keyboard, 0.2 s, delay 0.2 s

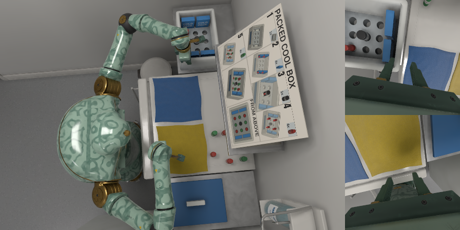R -48 1126 46, 0 100 0, 5 0 -100, 50. L 81 1106 519, 25 97 1, 0 1 -100, 41. Base. Camera 1277, 0 98 21, 100 0 0

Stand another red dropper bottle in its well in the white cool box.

L> d2 f8 s38 e2 z3
